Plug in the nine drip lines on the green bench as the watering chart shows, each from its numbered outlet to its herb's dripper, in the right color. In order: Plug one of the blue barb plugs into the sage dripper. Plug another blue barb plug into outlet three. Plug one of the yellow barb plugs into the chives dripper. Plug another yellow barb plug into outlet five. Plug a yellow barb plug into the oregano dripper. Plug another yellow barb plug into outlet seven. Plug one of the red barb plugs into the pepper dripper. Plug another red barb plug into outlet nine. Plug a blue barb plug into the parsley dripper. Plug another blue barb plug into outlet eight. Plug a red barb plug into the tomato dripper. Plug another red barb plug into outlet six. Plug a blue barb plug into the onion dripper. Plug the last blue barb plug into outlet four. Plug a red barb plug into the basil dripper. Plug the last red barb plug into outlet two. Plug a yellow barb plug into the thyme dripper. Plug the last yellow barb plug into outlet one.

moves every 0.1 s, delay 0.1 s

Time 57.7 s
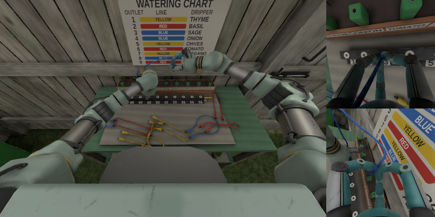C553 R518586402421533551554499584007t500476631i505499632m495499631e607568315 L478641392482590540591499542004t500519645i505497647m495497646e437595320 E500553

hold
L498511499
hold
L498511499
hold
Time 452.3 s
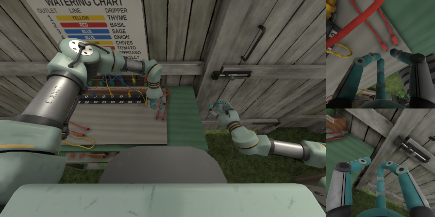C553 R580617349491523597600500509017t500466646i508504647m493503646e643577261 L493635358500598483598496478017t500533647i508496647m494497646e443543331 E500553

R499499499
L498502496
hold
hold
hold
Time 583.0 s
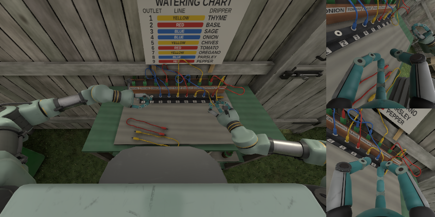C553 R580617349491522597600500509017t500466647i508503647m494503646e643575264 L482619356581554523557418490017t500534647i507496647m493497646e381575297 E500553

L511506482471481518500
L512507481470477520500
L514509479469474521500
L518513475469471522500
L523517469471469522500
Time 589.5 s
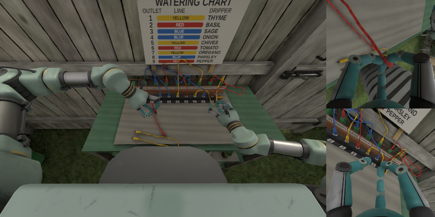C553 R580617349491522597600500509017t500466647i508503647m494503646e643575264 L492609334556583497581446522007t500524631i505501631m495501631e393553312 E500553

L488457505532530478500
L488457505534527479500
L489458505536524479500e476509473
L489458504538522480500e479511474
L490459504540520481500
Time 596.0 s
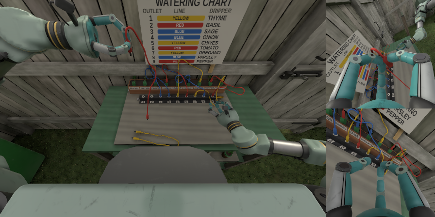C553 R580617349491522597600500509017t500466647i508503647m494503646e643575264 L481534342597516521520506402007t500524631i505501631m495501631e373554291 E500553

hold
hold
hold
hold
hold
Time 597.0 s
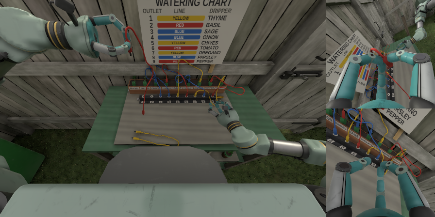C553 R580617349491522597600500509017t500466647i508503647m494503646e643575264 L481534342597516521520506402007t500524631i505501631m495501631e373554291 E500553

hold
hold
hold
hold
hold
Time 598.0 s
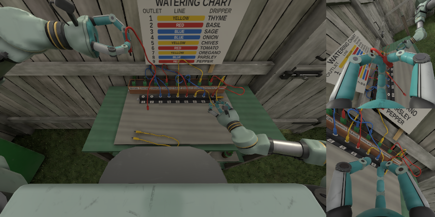C553 R580617349491522597600500509017t500466647i508503647m494503646e643575264 L481534342597516521520506402007t500524631i505501631m495501631e373554291 E500553

hold
hold
hold
hold
hold
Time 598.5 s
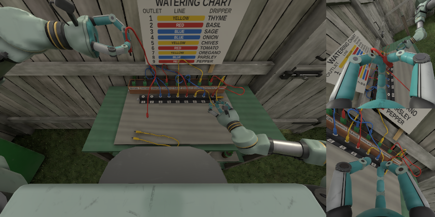C553 R580617349491522597600500509017t500466647i508503647m494503646e643575264 L481534342597516521520506402007t500524631i505501631m495501631e373554291 E500553

hold
hold
hold
hold
hold
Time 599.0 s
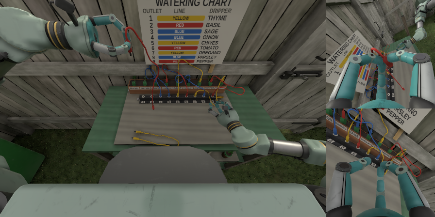C553 R580617349491522597600500509017t500466647i508503647m494503646e643575264 L481534342597516521520506402007t500524631i505501631m495501631e373554291 E500553

hold
hold
hold
hold
hold
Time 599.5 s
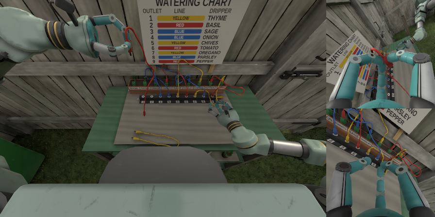C553 R580617349491522597600500509017t500466647i508503647m494503646e643575264 L481534342597516521520506402007t500524631i505501631m495501631e373554291 E500553

hold
hold
hold
hold
hold
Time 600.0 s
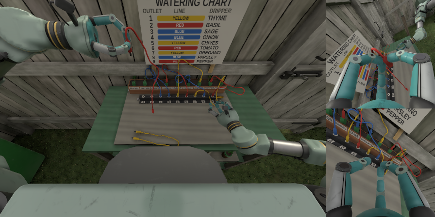C553 R580617349491522597600500509017t500466647i508503647m494503646e643575264 L481534342597516521520506402007t500524631i505501631m495501631e373554291 E500553

hold
hold
hold
hold
hold
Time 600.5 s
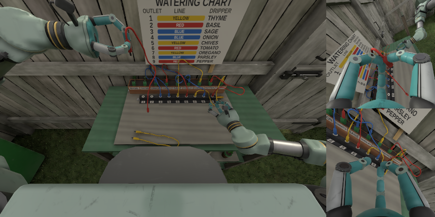C553 R580617349491522597600500509017t500466647i508503647m494503646e643575264 L481534342597516521520506402007t500524631i505501631m495501631e373554291 E500553

hold
hold
hold
hold
hold
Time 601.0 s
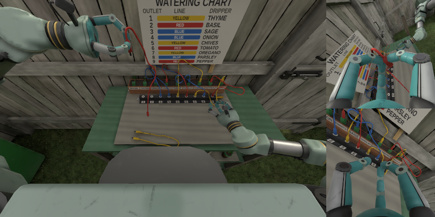C553 R580617349491522597600500509017t500466647i508503647m494503646e643575264 L481534342597516521520506402007t500524631i505501631m495501631e373554291 E500553

hold
hold
hold
hold
hold
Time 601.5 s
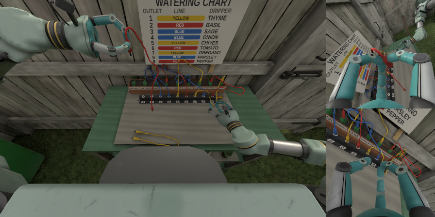C553 R580617349491522597600500509017t500466647i508503647m494503646e643575264 L481534342597516521520506402007t500524631i505501631m495501631e373554291 E500553

hold
hold
hold
hold
hold
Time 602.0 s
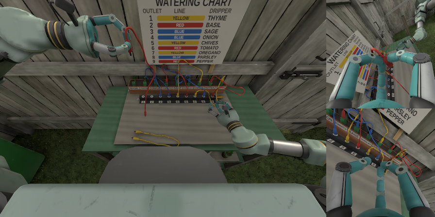C553 R580617349491522597600500509017t500466647i508503647m494503646e643575264 L481534342597516521520506402007t500524631i505501631m495501631e373554291 E500553

hold
hold
hold
hold
hold
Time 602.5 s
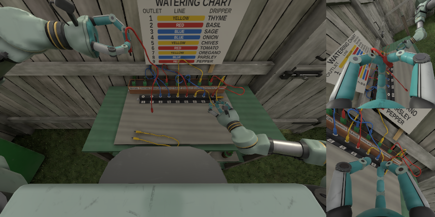C553 R580617349491522597600500509017t500466647i508503647m494503646e643575264 L481534342597516521520506402007t500524631i505501631m495501631e373554291 E500553

hold
hold
hold
hold
hold
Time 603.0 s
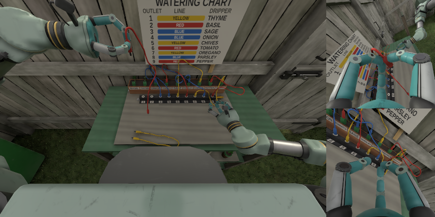C553 R580617349491522597600500509017t500466647i508503647m494503646e643575264 L481534342597516521520506402007t500524631i505501631m495501631e373554291 E500553

hold
hold
hold
hold
hold
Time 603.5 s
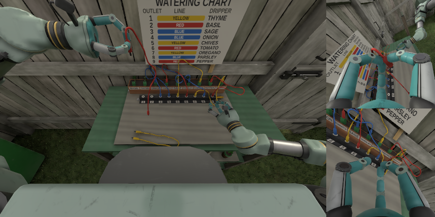C553 R580617349491522597600500509017t500466647i508503647m494503646e643575264 L481534342597516521520506402007t500524631i505501631m495501631e373554291 E500553

hold
hold
hold
hold
hold
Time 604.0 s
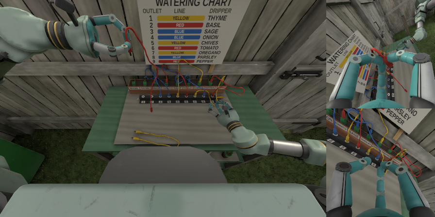C553 R580617349491522597600500509017t500466647i508503647m494503646e643575264 L481534342597516521520506402007t500524631i505501631m495501631e373554291 E500553

hold
hold
hold
hold
hold
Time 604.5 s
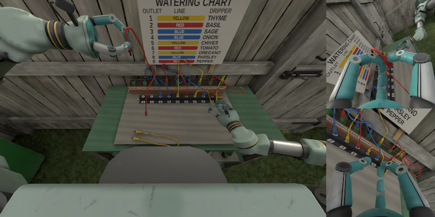C553 R580617349491522597600500509017t500466647i508503647m494503646e643575264 L481534342597516521520506402007t500524631i505501631m495501631e373554291 E500553

hold
hold
hold
hold
hold
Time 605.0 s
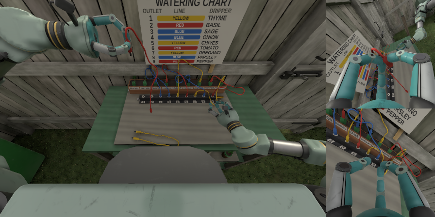C553 R580617349491522597600500509017t500466647i508503647m494503646e643575264 L481534342597516521520506402007t500524631i505501631m495501631e373554291 E500553

hold
hold
hold
hold
hold
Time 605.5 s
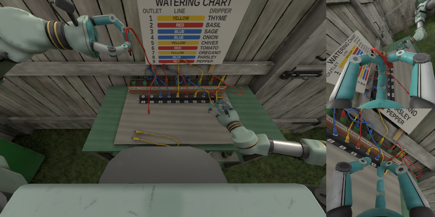C553 R580617349491522597600500509017t500466647i508503647m494503646e643575264 L481534342597516521520506402007t500524631i505501631m495501631e373554291 E500553

hold
hold
hold
hold
hold
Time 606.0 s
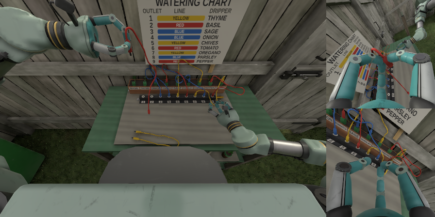C553 R580617349491522597600500509017t500466647i508503647m494503646e643575264 L481534342597516521520506402007t500524631i505501631m495501631e373554291 E500553

hold
R498499499
R487498497500496501500
R474498494500492502500
R456499490499487503500
R443501488498483504500
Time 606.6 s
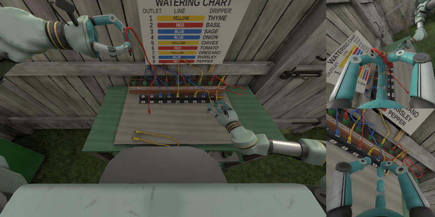C553 R577617349488522597599500512017t500466647i508503647m494503646e642576265 L481534342597516521520506402007t500524631i505501631m495501631e373554291 E500553

R434503487498481504500
R430505487498479504500
R428506487499479504500
R428506488499479503500e476520534
R428507488500479502500
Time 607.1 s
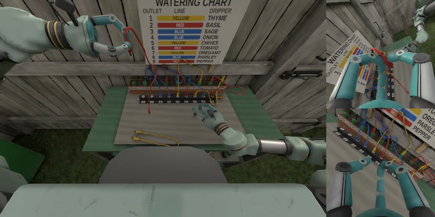C553 R553619345465523591593506535017t500466647i508503647m494503646e637583272 L481534342597516521520506402007t500524631i505501631m495501631e373554291 E500553

R428507489501479501500
R428507490502479499500
R427507491503479498500e462513544
R427507494504480498500e457507550
R428507495504481497500e451500555
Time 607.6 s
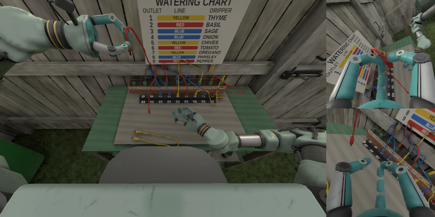C553 R525622341441522578581506559017t500466647i508503647m494503646e626590286 L481533341597515521520506402007t500524631i505501631m495501631e374554291 E500553

R434507498504485498500e450500550
R442506501504489498500e451498545
R457507505e459497535
R471508509
R483508509
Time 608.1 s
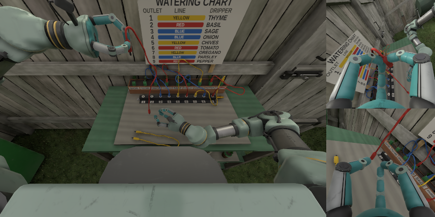C553 R500625341428520567568500573017t500466647i508503647m494503646e609591304 L481533341597515521520506402007t500524631i505501631m495501631e374554291 E500553

R491506508
hold
hold
hold
hold
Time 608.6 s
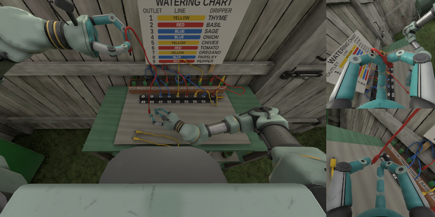C553 R495628344428520566567500574017t500466647i508503647m494503646e604591308 L481533341597515521520506402007t500524631i505501631m495501631e374554291 E500553

hold
hold
R501499499
R502499499
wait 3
R501499498
hold
hold
R494501506493501499500
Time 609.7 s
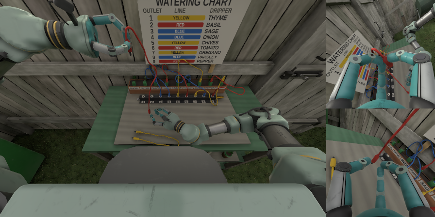C553 R496628344428520566568500574017t500466647i508503647m494503646e604591307 L481533341597515521520506402007t500524631i505501631m495501631e374554291 E500553

R487504512488501498500
R482505517487501498500
R482505516
R485504512
R489502509
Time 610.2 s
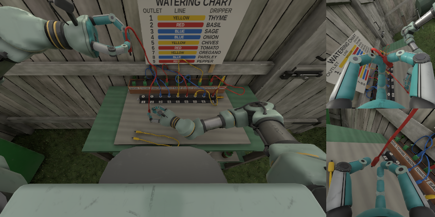C553 R491630348429529564568507573017t500466647i508503647m494503646e599589312 L481533341597515521520506402007t500524631i505501631m495501631e374554291 E500553

R494501505 L502498498
R497500503
hold
hold
R500499499
